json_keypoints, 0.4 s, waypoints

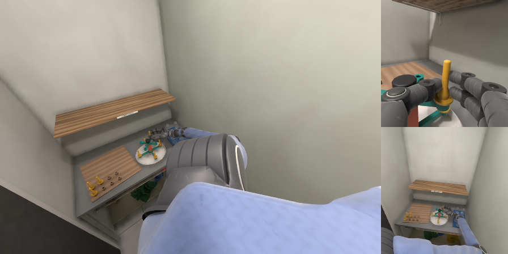R 631 -873 966, 98 15 -14, 16 -99 2, 8, tips 0 -14 176, 15 15 178, -15 19 178. Base. Head -77 38. Camera 70 -94 1761, 18 -76 -62, -97 -23 0
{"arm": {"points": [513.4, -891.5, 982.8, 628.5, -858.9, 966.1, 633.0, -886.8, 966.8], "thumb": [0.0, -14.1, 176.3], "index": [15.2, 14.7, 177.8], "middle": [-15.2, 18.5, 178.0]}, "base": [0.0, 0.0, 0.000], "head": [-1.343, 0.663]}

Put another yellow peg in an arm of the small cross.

{"arm": {"points": [511.9, -891.5, 967.7, 627.7, -863.1, 950.4, 630.8, -882.8, 950.8], "thumb": [0.0, 6.8, 166.3], "index": [15.2, -1.3, 170.8], "middle": [-15.2, 1.5, 171.0]}, "head": [-1.342, 0.663]}
